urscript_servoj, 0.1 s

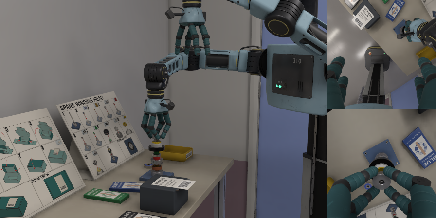R joints 96 43 -102 88 -85 83 -151, 529 -218 160, -1 0 -100, 97 25 0, 7, tips 18 -13 130, 19 11 130, -19 12 130, -19 -11 130. L joints 129 -17 -102 31 -50 110 -39, 470 -72 458, 0 0 -100, 0 -100 0, 112, tips 19 66 131, 19 -66 131, -19 -66 131, -19 66 131. Torso joints 775. Base. Camera 1129 1090 498, -43 -89 -17, -90 43 -1
servoj([1.6722, 0.7565, -1.7727, 1.5278, -1.4889, 1.4431, -2.6386]) # right
rq_move(239) # right
set_thumb([0.018, -0.013, 0.130]) # right
set_index([0.019, 0.011, 0.130]) # right
set_middle([-0.019, 0.012, 0.130]) # right
set_ring([-0.019, -0.011, 0.130]) # right
servoj([2.2533, -0.2907, -1.7842, 0.5370, -0.8780, 1.9219, -0.6892]) # left
rq_move(0) # left
set_thumb([0.019, 0.066, 0.131]) # left
set_index([0.019, -0.066, 0.131]) # left
set_middle([-0.019, -0.066, 0.131]) # left
set_ring([-0.019, 0.066, 0.131]) # left
set_torso([0.775])
set_base([0.000, 0.000, 0.0000])

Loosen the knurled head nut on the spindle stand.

servoj([1.6749, 0.7597, -1.7709, 1.5292, -1.4852, 1.4436, -1.9864]) # right
rq_move(197) # right
set_thumb([0.019, -0.021, 0.131]) # right
set_index([0.019, 0.023, 0.132]) # right
set_middle([-0.019, 0.020, 0.131]) # right
set_ring([-0.019, -0.022, 0.131]) # right
servoj([2.2516, -0.2928, -1.7850, 0.5323, -0.8787, 1.9228, -0.6918]) # left
set_base([0.000, 0.000, 0.0002])
